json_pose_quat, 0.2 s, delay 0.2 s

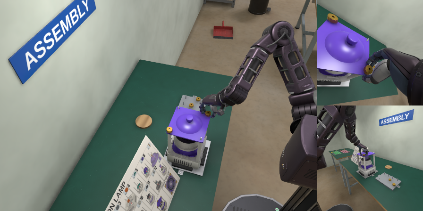R 432 -140 255, -1 0 -100, 90 -43 -1, 32, tips 12 17 104, 21 61 106, 5 61 105, -8 35 50, -18 34 45. Base. Camera 371 609 1124, 24 -62 -74, -95 -32 -3
{"arm": {"position": [0.432, -0.140, 0.255], "rotation": [0.004, -0.847, -0.532, 0.004], "gripper": 0.032, "thumb": [0.012, 0.017, 0.104], "index": [0.021, 0.061, 0.106], "middle": [0.005, 0.061, 0.105], "ring": [-0.008, 0.035, 0.050], "little": [-0.018, 0.034, 0.045]}, "base": [0.000, 0.000, 0.000]}

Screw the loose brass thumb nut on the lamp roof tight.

{"arm": {"rotation": [0.003, -0.542, -0.840, 0.002], "index": [0.020, 0.061, 0.106], "middle": [0.006, 0.061, 0.105], "ring": [-0.008, 0.033, 0.054], "little": [-0.018, 0.033, 0.048]}}
